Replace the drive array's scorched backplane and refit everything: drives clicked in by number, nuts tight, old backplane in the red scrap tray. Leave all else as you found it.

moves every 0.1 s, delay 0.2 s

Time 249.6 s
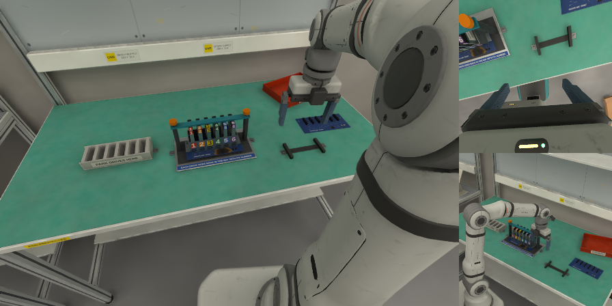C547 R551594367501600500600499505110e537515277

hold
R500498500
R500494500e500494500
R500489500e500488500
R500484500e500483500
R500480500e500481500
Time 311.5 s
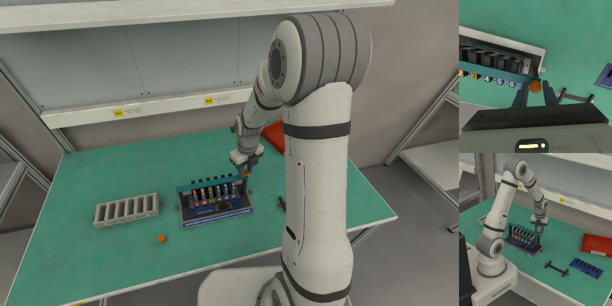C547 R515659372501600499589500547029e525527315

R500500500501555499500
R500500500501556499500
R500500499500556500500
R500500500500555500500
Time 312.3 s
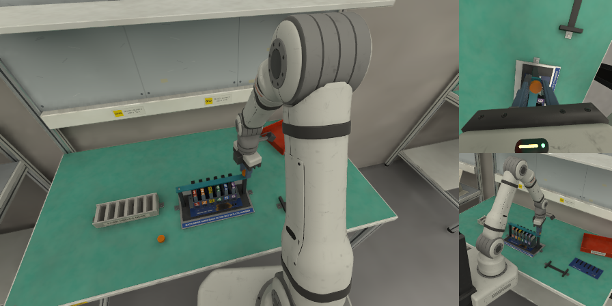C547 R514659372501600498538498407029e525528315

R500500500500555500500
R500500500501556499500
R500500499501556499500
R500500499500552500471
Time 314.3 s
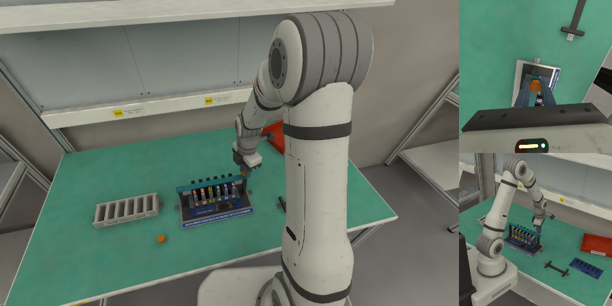C547 R514659372501600500560499420023e525527314

R500499500499444500500
R500499500498445500500
R500499500499445500500
R500499500499444500500
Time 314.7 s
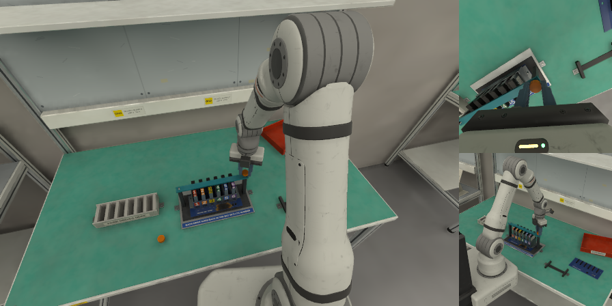C547 R514659372501600500600499491023e525527314

R500499500499444500500
R500499500499444500500
R500499500499444500500
R500499500499445500500
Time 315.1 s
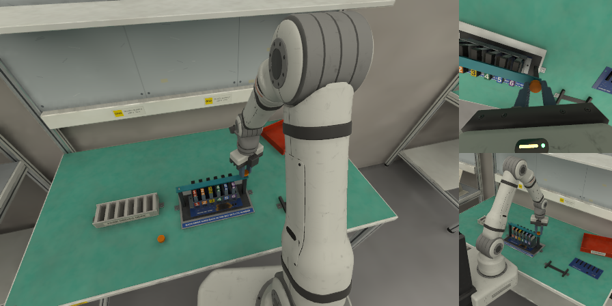C547 R514659372501600500574500568023e525527315

R500499500499445500500
R500499500499444500500
R500499500499444500500
R500499500498445500500
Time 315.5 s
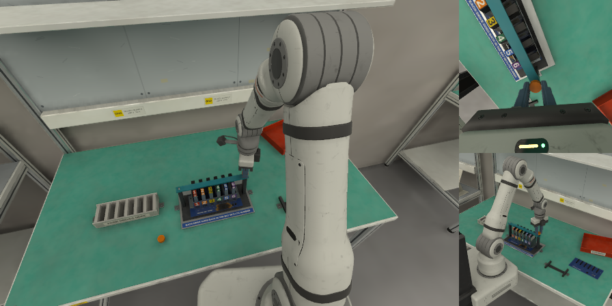C547 R514659372501600500500500600023e525527314

R500499500498445500500
R500500500499444500500
R500500500500444501500
R500499500500448501510
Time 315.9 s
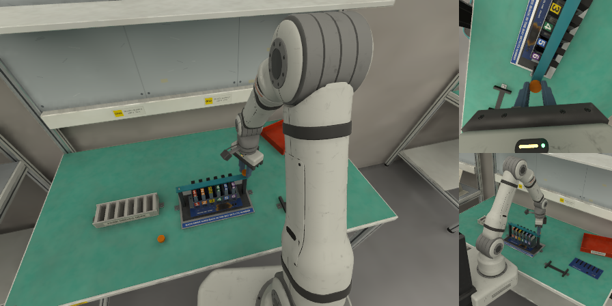C547 R514658372501600499426502567023e525527315

R501499500500468500506
R500500500500489500500
hold
R500500500
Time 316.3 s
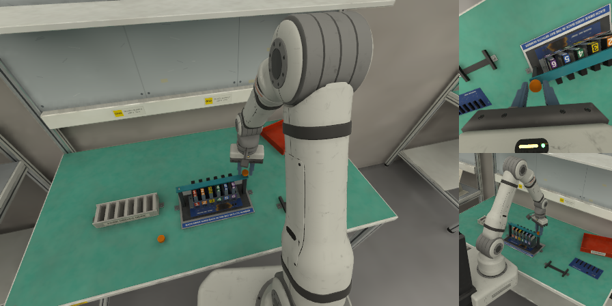C547 R515658372501600499400501504033e525527315

R501500500500500500500
hold
hold
hold
